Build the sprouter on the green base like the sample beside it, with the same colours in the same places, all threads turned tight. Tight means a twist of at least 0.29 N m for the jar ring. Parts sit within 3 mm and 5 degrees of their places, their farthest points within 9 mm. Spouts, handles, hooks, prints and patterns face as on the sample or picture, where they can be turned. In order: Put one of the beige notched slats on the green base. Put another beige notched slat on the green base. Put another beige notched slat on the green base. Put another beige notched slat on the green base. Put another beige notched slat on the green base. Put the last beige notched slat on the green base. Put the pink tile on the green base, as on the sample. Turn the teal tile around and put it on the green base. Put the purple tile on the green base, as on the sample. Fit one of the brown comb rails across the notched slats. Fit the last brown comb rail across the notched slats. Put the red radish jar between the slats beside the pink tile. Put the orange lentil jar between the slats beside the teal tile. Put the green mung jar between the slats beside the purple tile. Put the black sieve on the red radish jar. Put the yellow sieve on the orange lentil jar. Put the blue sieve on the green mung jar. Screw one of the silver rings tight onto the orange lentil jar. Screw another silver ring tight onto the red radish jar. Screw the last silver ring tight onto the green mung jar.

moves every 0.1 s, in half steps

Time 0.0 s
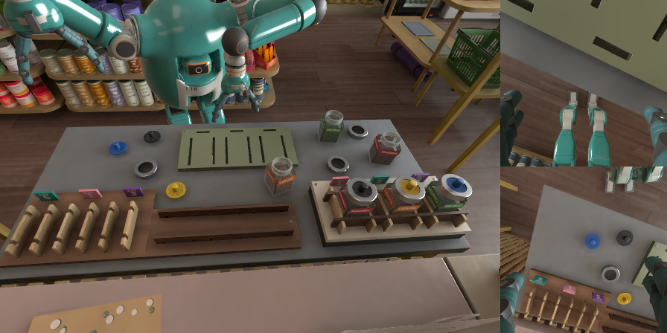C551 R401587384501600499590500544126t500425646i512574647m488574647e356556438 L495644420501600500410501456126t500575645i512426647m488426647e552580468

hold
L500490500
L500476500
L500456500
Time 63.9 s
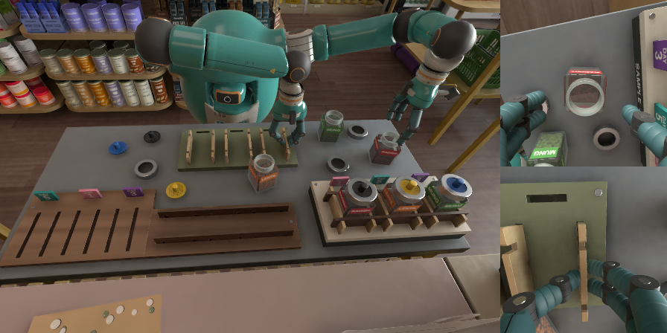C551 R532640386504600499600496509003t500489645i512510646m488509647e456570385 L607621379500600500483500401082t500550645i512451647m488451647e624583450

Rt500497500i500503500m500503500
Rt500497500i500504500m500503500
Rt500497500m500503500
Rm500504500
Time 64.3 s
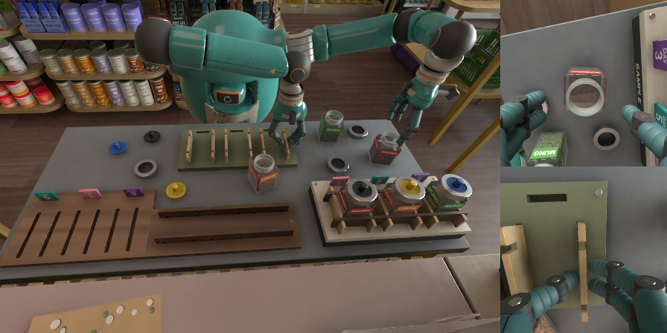C551 R532640386504600499600497509010t500486645i512513646m488512647e456570385 L607621379500600500483500401082t500550645i512451647m488451647e624583450

Rt500498500i500502500
Rm500503500
R500496500t500498501
R498476500i500501500e496484508
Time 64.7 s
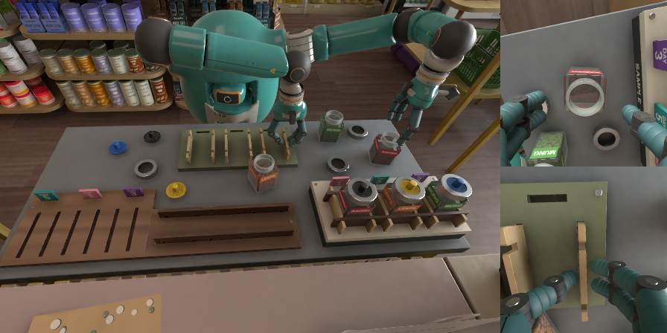C551 R532640386503600500600497509014t500484645i512515646m488516647e456570385 L607621379500600500483500401082t500550645i512451647m488451647e624583450

R490454497500496500500e487474511
R459452484500486500500
R426464472498474500500
R406484466498468502500
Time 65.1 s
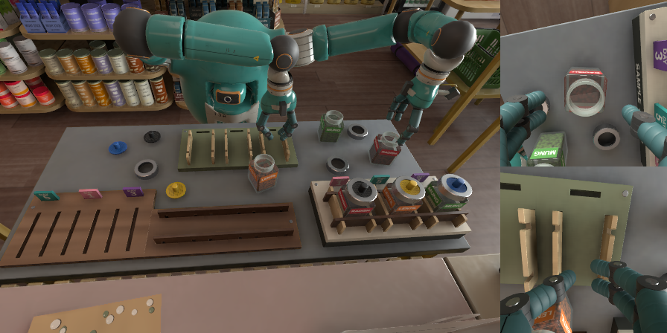C551 R521631382504600499597497523015t500483646i512515646m488516647e447566385 L607621379500600500483500401082t500550645i512451647m488451647e624583450

R400496464498466502500e407506486
R400500464498464502500e405508492
R400502464498464502500e406512496
R402500466500464502500e408518500
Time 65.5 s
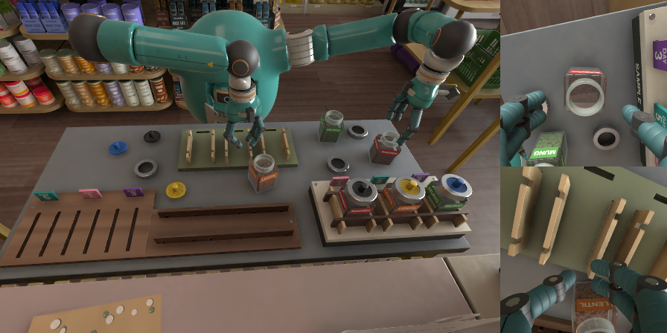C551 R499630374503600499588498548015t500483646i512515646m488516647e425568382 L607621379500600500483500401082t500550645i512451647m488451647e624583450

R402502464500466502500e410520506
R400504464498466502500e415520511
R402500464498464502500e419518517
R400500466498464502500e423520521
